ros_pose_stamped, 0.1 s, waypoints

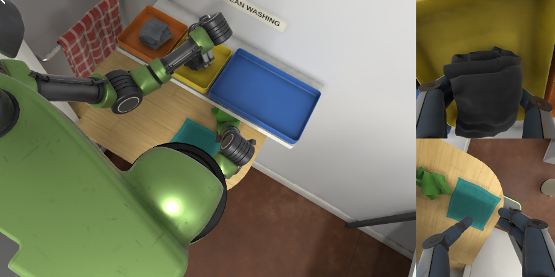R 391 -238 303, 0 -1 -100, -87 -50 0, 45, tips 0 -32 146, 12 30 147, -12 30 147. L 642 23 365, 5 -2 -100, 28 96 -1, 58, tips 0 38 146, 12 -37 147, -12 -37 147. Base. Camera 15 -260 1284, 37 9 -93, 50 -86 11
right_pose: {position: {x: 0.3905, y: -0.2378, z: 0.3034}, orientation: {x: 0.865, y: -0.502, z: 0.000, w: 0.003}}
right_gripper: {position: 0.0447}
right_thumb: {thumb_x: 0.0000, thumb_y: -0.0317, thumb_z: 0.1456}
right_index: {index_x: 0.0115, index_y: 0.0300, index_z: 0.1466}
right_middle: {middle_x: -0.0115, middle_y: 0.0302, middle_z: 0.1468}
left_pose: {position: {x: 0.6422, y: 0.0234, z: 0.3649}, orientation: {x: 0.141, y: 0.990, z: -0.007, w: 0.027}}
left_gripper: {position: 0.0577}
left_thumb: {thumb_x: 0.0000, thumb_y: 0.0381, thumb_z: 0.1460}
left_index: {index_x: 0.0115, index_y: -0.0368, index_z: 0.1469}
left_middle: {middle_x: -0.0115, middle_y: -0.0367, middle_z: 0.1470}
base: {forward: 0.0000, left: 0.0000, turn_left: 0.000}

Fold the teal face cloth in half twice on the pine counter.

right_pose: {position: {x: 0.3907, y: -0.2377, z: 0.3033}, orientation: {x: 0.866, y: -0.499, z: 0.000, w: 0.003}}
right_thumb: {thumb_x: 0.0000, thumb_y: -0.0318, thumb_z: 0.1456}
right_index: {index_x: 0.0115, index_y: 0.0303, index_z: 0.1467}
right_middle: {middle_x: -0.0115, middle_y: 0.0305, middle_z: 0.1468}
left_pose: {position: {x: 0.6413, y: 0.0190, z: 0.3649}, orientation: {x: 0.141, y: 0.990, z: -0.007, w: 0.027}}
left_gripper: {position: 0.0697}
left_thumb: {thumb_x: 0.0000, thumb_y: 0.0440, thumb_z: 0.1460}
left_index: {index_x: 0.0115, index_y: -0.0434, index_z: 0.1469}
left_middle: {middle_x: -0.0115, middle_y: -0.0428, middle_z: 0.1470}
base: {forward: -0.0003, left: 0.0001, turn_left: 0.000}
